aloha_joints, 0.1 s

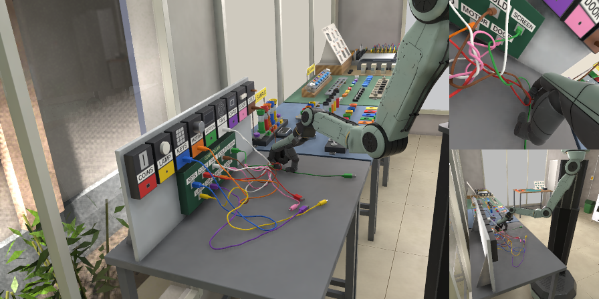R joints 85 17 76 16 -58 -28, 198 -593 860, 0 0 -100, 48 -88 0, 12, tips 22 35 129, 24 78 130, 8 52 90, -13 49 80. Torso joints 778. Base. Camera 825 767 1550, -26 -89 -36, -95 31 -8
[1.484, 0.291, 1.318, 0.284, -1.021, -0.487, 0.10, 0.022, 0.035, 0.129, 0.024, 0.078, 0.130, 0.008, 0.052, 0.090, -0.013, 0.049, 0.080, 0.778, 0.000, 0.000, 0.000]

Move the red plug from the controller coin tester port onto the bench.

[1.480, 0.289, 1.321, 0.282, -1.020, -0.483, 0.11, 0.022, 0.034, 0.129, 0.023, 0.078, 0.130, 0.008, 0.053, 0.090, -0.013, 0.048, 0.080, 0.778, 0.000, 0.000, 0.000]
